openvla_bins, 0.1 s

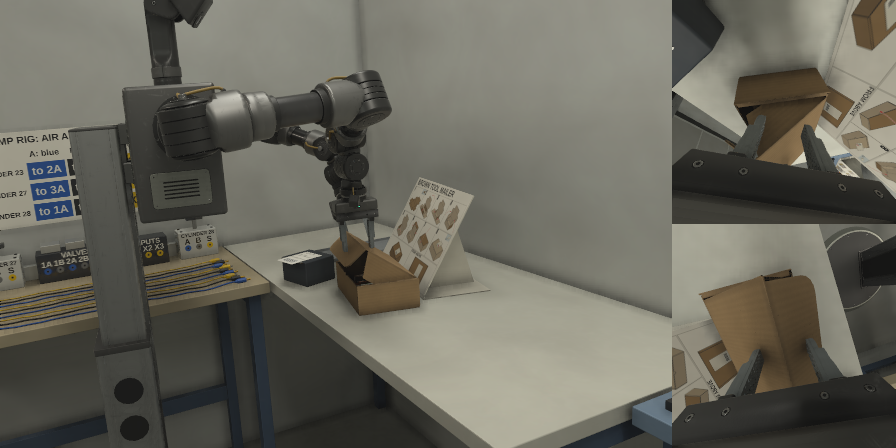R 58 55 1569, 9 97 21, -97 13 -18, 60. L 65 36 1734, 26 92 -30, 95 -30 -11, 50. Base. Camera 540, -7 -98 -21

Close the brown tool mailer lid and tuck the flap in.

129 130 129 130 130 118 138 125 121 142 130 125 129 176 128 128 128
